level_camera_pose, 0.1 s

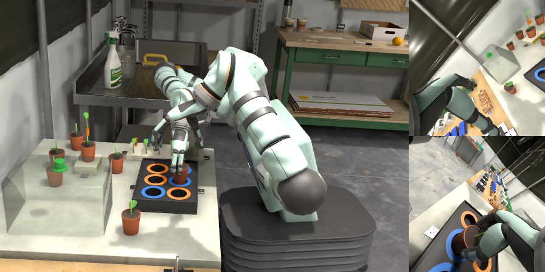R -30 626 1199, 0 100 1, -17 1 -99, 40, tips 13 10 105, 18 63 105, 3 62 105. L -28 427 930, 0 100 0, 99 0 12, 81, tips 13 10 103, 18 -89 104, 3 -90 105. Base. Camera 704, 3 40 92, 100 -7 0
R492657550500600501483501401040t500500500i500500500m500500500 L493607483500600500599500512081t500500500i500500500m500500500 B500500500

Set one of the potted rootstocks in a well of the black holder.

R492661550500600501483501401026t501512499i500493499m500495499
